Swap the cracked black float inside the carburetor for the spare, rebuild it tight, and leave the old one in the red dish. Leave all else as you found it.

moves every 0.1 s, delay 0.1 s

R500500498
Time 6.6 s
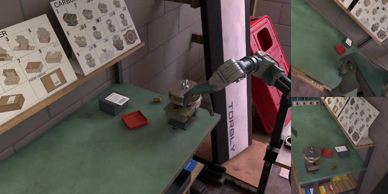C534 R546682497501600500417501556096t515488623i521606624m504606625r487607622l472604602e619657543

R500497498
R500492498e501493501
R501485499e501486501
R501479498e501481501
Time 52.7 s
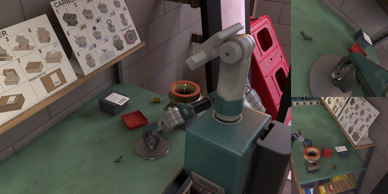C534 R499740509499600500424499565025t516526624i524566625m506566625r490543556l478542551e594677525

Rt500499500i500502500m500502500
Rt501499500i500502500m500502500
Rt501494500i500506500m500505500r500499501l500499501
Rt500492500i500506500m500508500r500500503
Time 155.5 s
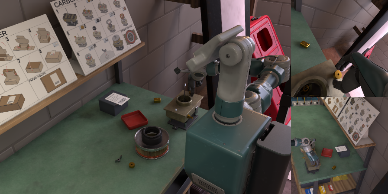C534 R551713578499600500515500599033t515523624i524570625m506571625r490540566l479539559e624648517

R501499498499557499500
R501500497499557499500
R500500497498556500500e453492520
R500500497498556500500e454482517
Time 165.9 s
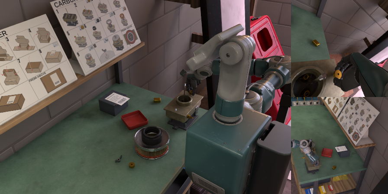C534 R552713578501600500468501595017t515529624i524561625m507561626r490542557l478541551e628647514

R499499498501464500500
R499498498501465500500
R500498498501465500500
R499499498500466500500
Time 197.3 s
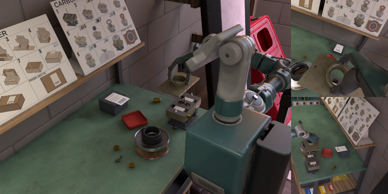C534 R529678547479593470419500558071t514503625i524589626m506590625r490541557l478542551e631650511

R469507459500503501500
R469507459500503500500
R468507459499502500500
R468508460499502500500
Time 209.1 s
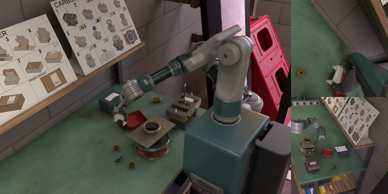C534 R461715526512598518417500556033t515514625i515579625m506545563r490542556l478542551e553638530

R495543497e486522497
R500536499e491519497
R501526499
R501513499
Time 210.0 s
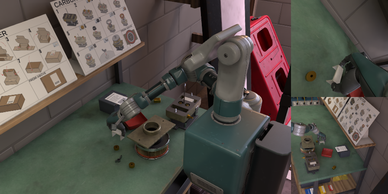C534 R459734526511598518417500556033t515514625i515579625m506545563r490542556l478542551e545650528

R501511499
R501508498
hold
hold
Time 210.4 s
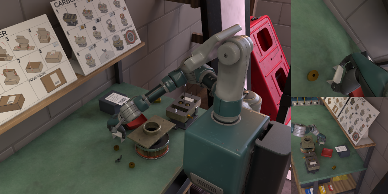C534 R459738526511598518417499556033t515514625i515579625m506545563r490542556l478542551e544652528

R500502499
hold
Rt500507499i500493499r500501500
Rt500502500i500498500
Rt500499500i500501500r500499500
Ri500502500r500499500
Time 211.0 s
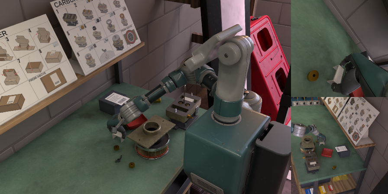C534 R458738526511598518417499556033t514514624i515579625m506545563r490543556l478542551e544652528

Rt500499500i500502500
Rt500498500i500502500
Rt500497500i500503500
Rm500499502r500500502l500499501
Rm500499506r500500504l500498504
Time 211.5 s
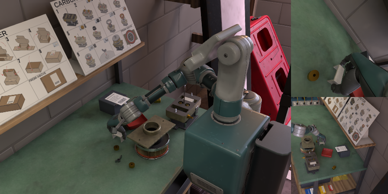C534 R459739526511598518417499556038t514511624i515583625m506545563r490542556l478542551e544653528

Rr500499503l501497504
R500497499m500500506r500499506l501499505
R500489499m500500506
R501478498r500499504l500500503
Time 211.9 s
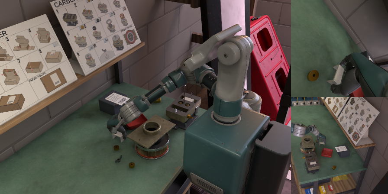C534 R459738526511598518417500556039t515510624i515584625m506544570r490541562l479539556e544652528

R501468498r500500502e505480503
R502462498m500500501r500500502l500500502
R507458501
R517458504
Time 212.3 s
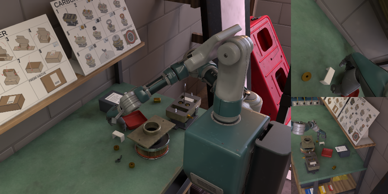C534 R459724526511598518417499556039t515510624i515584625m506544574r490540565l478539559e547645529

R531469508e534483507
R542482512e543489507
R547490515e550495506
R548492515e553499503
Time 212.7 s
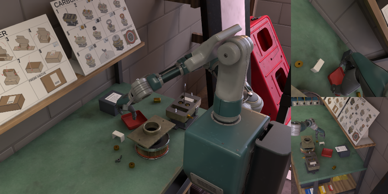C534 R474712531511598518417499556039t515510624i515584625m506544574r490540566l478540559e562638532

R548492514e552500499
R548493514
R547492514
R548492515
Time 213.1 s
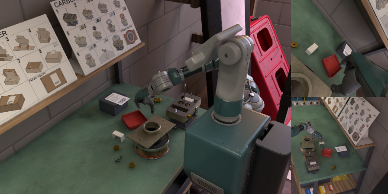C534 R495709538511598517417499556039t514510624i515584625m506544574r490540566l478540559e585638532

R548492515501500499500
R548492514
R548493514
R548494514
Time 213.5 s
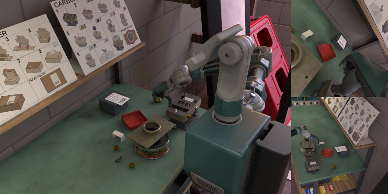C534 R515706544511598518417499555039t514510624i515584625m506544574r490540566l478540559e610642525

R543500513500501499500
R536509511
R521517506
R507519501
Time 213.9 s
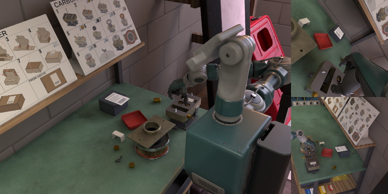C534 R533708550512598517417500556039t514510624i515584625m506544574r490540566l478540559e627649514

R500513499
hold
hold
hold
R500506499t500504500i500494500
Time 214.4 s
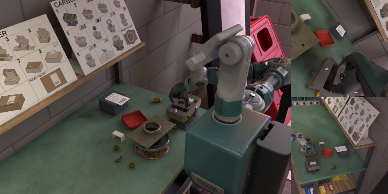C534 R533712550512598517417500556039t514510624i515584625m506544574r490540566l478540559e628649514

R499514499
R499518499t500504500
R500517498t500499500i501500500
R500516498t501504500i501495500r500500499
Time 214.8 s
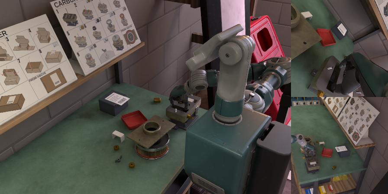C534 R533717551512598517417500556033t515513624i515578625m506544574r490540566l478540559e627649515

R500515498t500501500i500499500r500500501
R500509498t500502500i500498500r500500501
Ri500502500
Rt501499500i500502500
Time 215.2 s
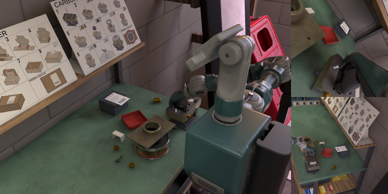C534 R533723550512598517417500556028t514517624i515576625m506544574r490540566l478540559e625649516

hold
R501500499t501498500i500502500
R502500500t501497500
Rt501496500
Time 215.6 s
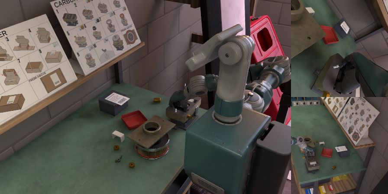C534 R533723550512598517417500556027t515518624i515577625m506544574r490540566l478540559e625649516

R502500499
R502500499t499495500i499502500
hold
Rt498494500
Rt499500500i500498500
Rt498504500i500496500
Rt499504500i500495500
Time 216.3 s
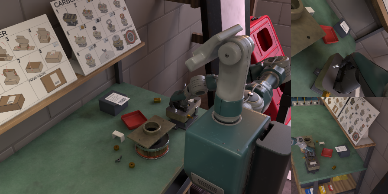C534 R533723551512598517417500556026t516519624i515577625m506544574r490540566l478540559e625649516

Rt499504500i500495500
Rt500499500i500499500
Rt500504499i501495499m500500499r500500498l501500499
R499497499t500508499i501492499m500500497r500500497l501500497
R500488498t501508499
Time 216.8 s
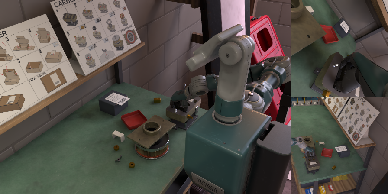C534 R534723551512598517417500556023t515521624i515574625m506544574r490540566l479540559e626649516

R500477498t501508499i501492499m500500497r500500497l500500497
R500469498t501509498i501491498m500500497r500500497
R498467498m500500497r500500497l500500498
R489468500i501491499m500500497r500500497l501501498
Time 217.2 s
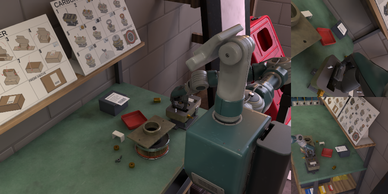C534 R534715551512598518417500556021t515523624i515573625m506544570r490540562l479540555e628649514

R476472502500499500500
R461490503m500500497r500501497l500501498
R451508504
R447516505m500500497l500500498
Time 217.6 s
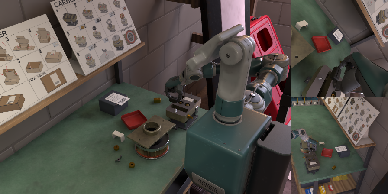C534 R524705552511598518417500555021t515523624i515573626m506544566r491540559l479541553e620646520

R448517505m500501498r499501498l500501498e447488523
R449516504500499501500e444491519
R449515504e447495514
R449517503m500500499r500502499
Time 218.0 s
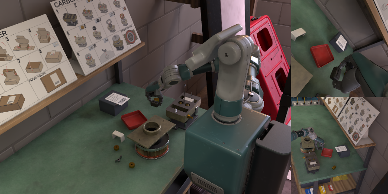C534 R501712555512598517417500555021t515523624i515573626m506545563r490542556l478542551e596642530

R450517504
R457523503
R467530503
R483530501
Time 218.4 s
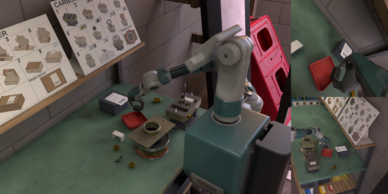C534 R480721557512598517416501555021t515523624i515573626m506545562r490543556l478542551e573644533

R496525500e490510499
R502515499
hold
hold
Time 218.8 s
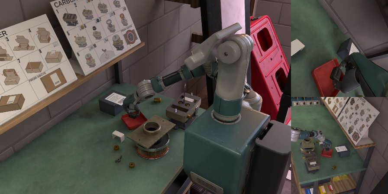C534 R476732558512598518416500555021t515523624i515573626m506545562r490543556l478542550e566648533

hold
R502505501
R503512503
R504516503
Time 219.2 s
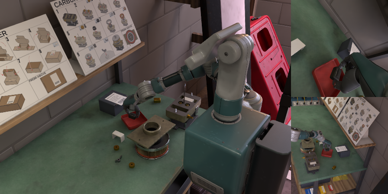C534 R476733558511598518416500555021t515523624i515573626m506545562r490543556l478542550e566649533

R503515502
R502511501
R501507499
hold
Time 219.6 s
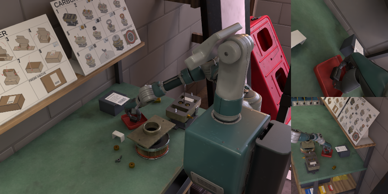C534 R477740559511598518416500555021t515523624i515573626m506545562r490543556l478542550e565652532

hold
R501502499
hold
Rt501506499i500493499
Rt500502500i500498500
Rt500499500i500501500
Rt500499500i500501500
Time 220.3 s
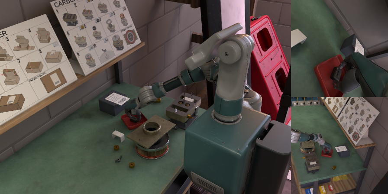C534 R477740559511598518416499555022t515522624i515573626m506545562r490543556l478542550e565653532

Rt500498500i500502500
Rt500498500i500502500
Rt500496500i500504500
Ri500503500m500499503r500499502l500499501
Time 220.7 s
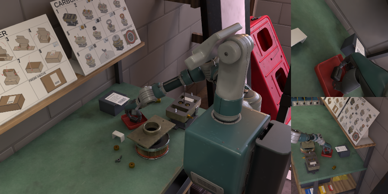C534 R477741559511598518416500555026t515520624i515576626m506545562r490543556l478542550e565653532

Rt500497500i500501500m500499507r500496504l500498505
Rm500498507r500499505l500499504
R500497499m500500506r500499503l501498504
R500488498m500500505r500501504l501499504
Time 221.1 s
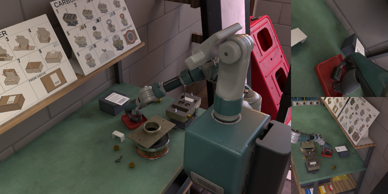C534 R477741559511598518416500555029t515517624i515578626m506543569r490541560l478540555e565653532

R500477498l501499504
R502467499500499500500t500499500r500501503e508482502
R506461499499497500500m500500501r500500502
R518458501497493501500l500500501
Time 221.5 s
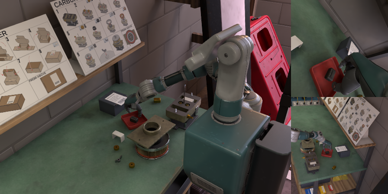C534 R477730559511598518416500554029t515516624i515578626m506543573r490542564l479539559e568648533

R530459503494488502500r500499501
R538462504493485503500r500499501
R539463504493484503500
R538465504493485502500
